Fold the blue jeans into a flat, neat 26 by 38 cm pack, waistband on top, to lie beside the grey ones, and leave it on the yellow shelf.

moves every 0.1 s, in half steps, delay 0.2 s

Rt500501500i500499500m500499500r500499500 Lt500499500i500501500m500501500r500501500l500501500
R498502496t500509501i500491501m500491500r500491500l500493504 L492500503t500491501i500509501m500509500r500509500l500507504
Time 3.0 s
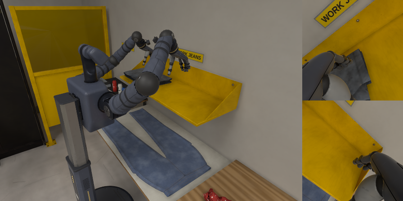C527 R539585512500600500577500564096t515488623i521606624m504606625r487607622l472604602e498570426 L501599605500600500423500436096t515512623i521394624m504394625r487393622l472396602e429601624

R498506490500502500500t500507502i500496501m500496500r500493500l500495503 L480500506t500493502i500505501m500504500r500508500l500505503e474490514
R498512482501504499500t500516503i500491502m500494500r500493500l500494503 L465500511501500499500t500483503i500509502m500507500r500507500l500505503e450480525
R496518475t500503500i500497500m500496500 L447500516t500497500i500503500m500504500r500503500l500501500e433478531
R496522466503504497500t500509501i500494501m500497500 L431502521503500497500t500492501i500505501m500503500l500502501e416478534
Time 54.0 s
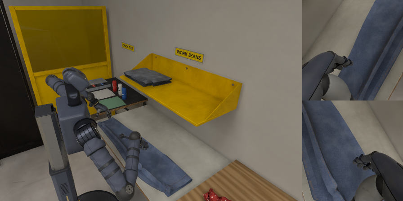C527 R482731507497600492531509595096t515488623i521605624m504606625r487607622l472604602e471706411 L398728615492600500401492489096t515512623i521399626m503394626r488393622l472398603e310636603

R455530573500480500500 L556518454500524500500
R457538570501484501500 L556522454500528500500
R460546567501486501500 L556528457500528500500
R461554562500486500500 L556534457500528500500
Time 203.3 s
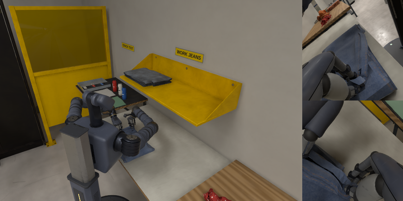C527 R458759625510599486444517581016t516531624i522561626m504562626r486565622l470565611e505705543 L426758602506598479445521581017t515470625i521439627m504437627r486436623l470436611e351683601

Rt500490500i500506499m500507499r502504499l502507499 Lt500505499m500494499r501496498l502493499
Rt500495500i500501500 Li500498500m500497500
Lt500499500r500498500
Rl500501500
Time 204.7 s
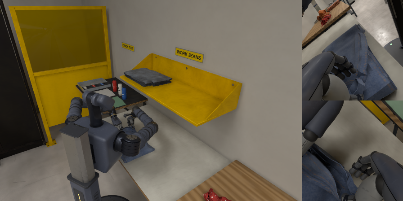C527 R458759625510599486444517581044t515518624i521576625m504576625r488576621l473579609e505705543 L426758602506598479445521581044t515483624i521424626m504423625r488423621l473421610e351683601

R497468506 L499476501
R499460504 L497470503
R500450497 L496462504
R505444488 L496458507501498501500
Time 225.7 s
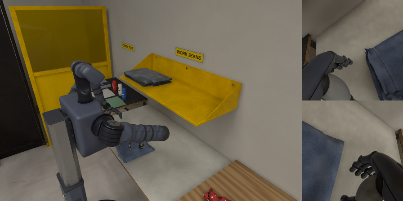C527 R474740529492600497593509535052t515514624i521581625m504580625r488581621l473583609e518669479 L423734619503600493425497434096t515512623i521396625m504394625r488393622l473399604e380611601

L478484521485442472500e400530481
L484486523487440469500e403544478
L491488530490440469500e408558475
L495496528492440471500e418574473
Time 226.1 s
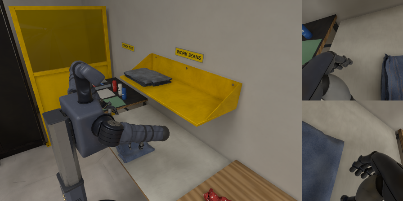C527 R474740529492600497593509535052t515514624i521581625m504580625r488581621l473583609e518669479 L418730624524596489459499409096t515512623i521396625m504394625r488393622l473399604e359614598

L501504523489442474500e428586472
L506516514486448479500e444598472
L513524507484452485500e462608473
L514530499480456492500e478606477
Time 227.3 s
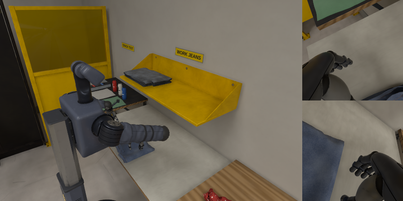C527 R474740529492600497593508535052t515514624i521581625m504580625r488581621l473583609e518669479 L422742624538592491550472418096t515512623i521396625m504394625r488393622l473399604e343672585

L503506479486502512500e521526498
L504504481489502509500e514516499
L501500490493502505500e508510500
L501500496e504504498
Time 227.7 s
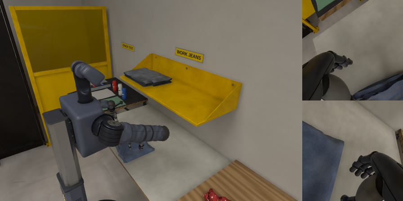C527 R474740529492600497593509535052t515514624i521581625m504580625r488581621l473583609e518669479 L423744619528594479553467422096t515512623i521396625m504394625r488393622l473399604e347677584

hold
hold
hold
hold
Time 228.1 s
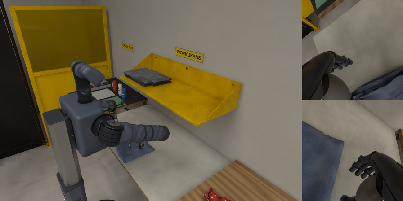C527 R474740529492600497593508535052t515514624i521581625m504580625r488581621l473583609e518669479 L423744618526594477553466422096t515512623i521396625m504394625r488393622l473399604e348678584

L500500500
Re497496500 Le501496499
Re497492500 Le503492497
R499502499e496488499 Le504488496
Re493486499 L500502500e505486494
Re491482498 Le507482493
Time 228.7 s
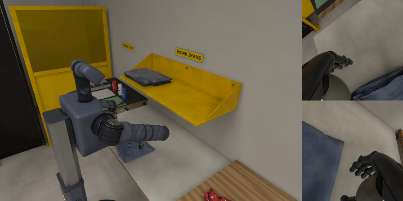C527 R474740529492600497593509535052t515514624i521581625m504580625r488581621l473583609e518667479 L423744618526594477553466422096t515512623i521396625m504394625r488393622l473399604e348676584

Re491480498 Le508480491
Re490480496 Le508478491
Re490478496 Le510478490
Re489478498 Le510478490
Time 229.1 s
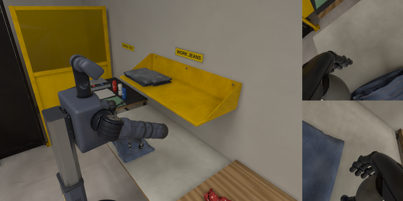C527 R474740529492600497593509535052t515514624i521581625m504580625r488581621l473583609e516664478 L423744618527594477553466422096t515512623i521396625m504394625r488393622l473399604e349673582

Re489478498 Le511478491
Re489478498 Le511478491
Re490480499 L500498500e511478491
R500498500e490482499 Le510482493
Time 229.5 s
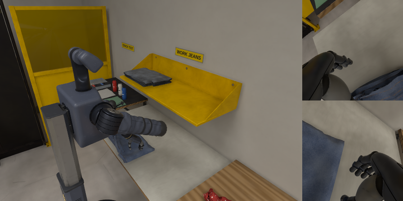C527 R474740529492600497593509535052t515514624i521581625m504580625r488581621l473583609e514660478 L423744618526594477553466422096t515512623i521396625m504394625r488393622l473399604e351668580

Re491484498 Le508484494
Re493486499 Le508488494
L500498500
Re497494500 Le503494500
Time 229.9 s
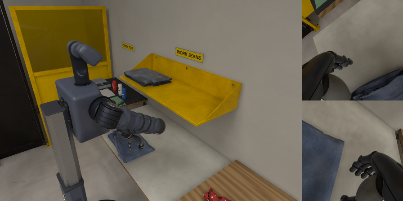C527 R474740529492600497593509535052t515514624i521581625m504580625r488581621l473583609e511655478 L423744618526594477553466422096t515512623i521396625m504394625r488393622l473399604e354664578

hold
hold
hold
hold
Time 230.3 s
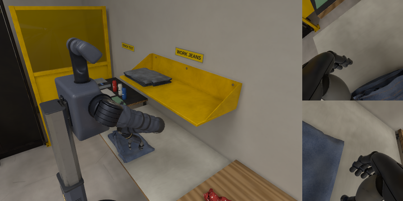C527 R474740529492600497593508535052t515514624i521581625m504580625r488581621l473583609e511654478 L423744618527594477553466422096t515512623i521396625m504394625r488393622l473399604e354663578

R500498500500504500500e498508493 Lt500495501i500501500m500502500r500502500l500502501
R500498500501510501500e497516486 Lt500486501i500509500m500511500r500510500l500510504
R501500499503514503500e495524479 Lt500485501i500510500m500513500r500512500l500511505
R501502499502518504500 Lt500487500i500509499m500512500r500511500l499512503
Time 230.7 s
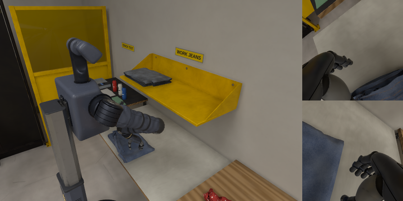C527 R474740529492600497594509533052t515514624i521581625m504580625r488581621l473583609e511655477 L423744618527594477553466422096t515509624i521399626m504395625r488395622l473401605e354663578

R501502499503524506500 L503500500t500488500i500510499m500512500r500511500l499504500
R503504500504530504500 L503502500t500494500i500512500m500512500r500511500l500503500
R503506500504532504500 L501504499t500494500i500506500m500505500r500511500l500502500
R500506500503530506500 L501504499i500504500m500505500r500504500
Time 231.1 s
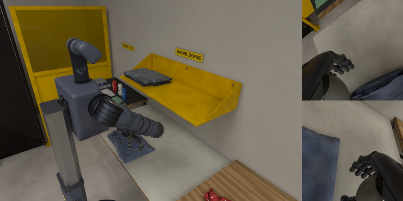C527 R474740529488599501598511518052t515514624i521581625m504580625r488581621l473583609e509659474 L423744618527594477553466422063t515491624i521413625m504412625r488411622l472415609e354663578

R501508501503530506500 L501504499t500497500m500501500r500503500
R501510501503530506500 L504506498t500491499i500505500m500503500
R503510500505530507500e490512496 L504506498t500498500i500501500m500501500
R503512500505530507500 L503508497t500501500m500502500
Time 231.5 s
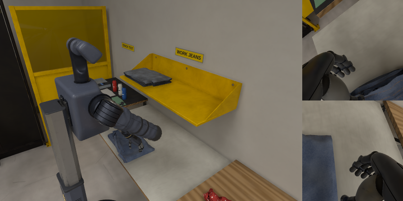C527 R474742530485599506599515495052t515514624i521581625m504580625r488581621l473583609e507663472 L424745618527594477553466422053t515487624i520419625m504418625r488418622l472417610e355663578

R501514501503530506500 L501508499m500501500
R501514501503530506500 L503508497
R503514503504532504500 L503510497
R502516504504532504500 L504512496t500501500
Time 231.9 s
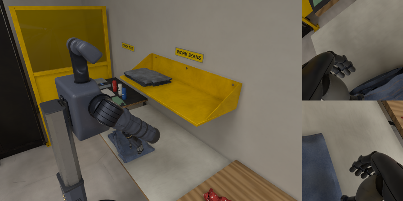C527 R475745530483598513594520473052t515514624i521581625m504580625r488581621l473583609e504666471 L424747617526594477553466422051t515486624i520420625m504420625r488419622l472417610e356664577

R502516504505530507500e475526485 L504512496
R503518503505530507500e477526484 L503512497
R503520500504530504500e478520491 L503512497
R502520504504530504500e474522493 L503514494
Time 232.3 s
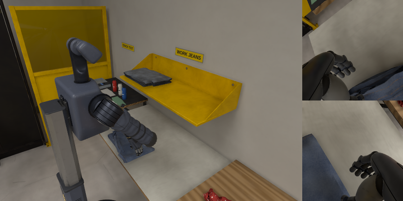C527 R475748531482596520585525453052t515514624i521581625m504580625r488581621l473583609e500671469 L425750617527594477553466422052t515486624i520420625m504420625r488419622l472417610e357666576

R502520504503530506500e468524487 L503516494499498501500
R502524504503530506500 L503518494
R500530508503530503500 L507524493500500500500
R501536514501528501500 L507534490
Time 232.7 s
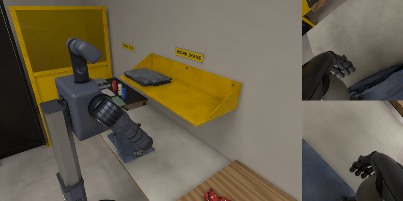C527 R476753533484595527569530434052t515514624i521581625m504580625r488581621l473583609e492677466 L426753616526594477554466423052t515487624i521420625m504420625r488419622l472417610e359668575

R499536516501522501500e462512517 L507536490
R498530511500516500500 L504532493
R498522509501510499500 L503524494
R499516507501508499500 L504516496
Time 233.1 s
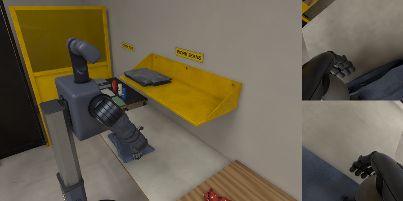C527 R476760535488595530557531424052t515514624i521581625m504580625r488581621l473583609e487678469 L427760614526594476553465423052t515487624i521420625m504420625r488419622l472417610e362671573

L503508497
hold
hold
hold
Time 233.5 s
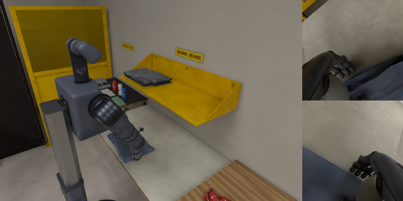C527 R476763536490595530554531421052t515514624i521581625m504580625r488581621l473583609e483679471 L427763613526594477553466423052t515487624i520420625m504420625r488419622l472417610e364673572

R500502500499500499500 L501502499501500501500
R499506501 L503506497
R497506503497500497500 L503506497503500503500
R497504503 L500504497
L500502497503500500500
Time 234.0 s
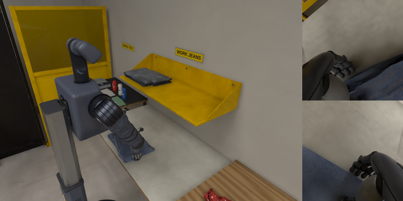C527 R475764537491595530554530421052t515514624i521581625m504580625r488581621l473583609e482679472 L428764613526594477554467422052t515487624i521420625m504420625r488419622l472417610e364673572

hold
R501500499 L501500499
hold
hold
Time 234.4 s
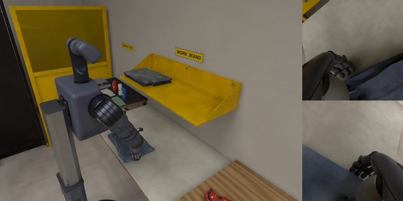C527 R475764537492595529554529421052t515514624i521581625m504580625r488581621l473583609e481678473 L428764613525594479554468422052t515487624i521420625m504420625r488419622l472417610e364673571

hold
R499500501503500503500t500508500i500492500m500495500r500492500l500492500 L501500499496500499500t500492500i501508500m500508500r500508500l500507500
R497500503506500505500t500510500i500489500r500489500l500490500 L503500497493500496500t500496500i500502500m500501500r500506500l500506500
R496500504507500507500t500505500i500495500m500495500r500495500l500496500 L504500496491500495500t501487498i500506499m500503499r500506500l500506499
R497500506509500505500t500503500i500496500m500495500r500496500l500497500 L503500494490500493500t500496500i500505500m500505500r500505500
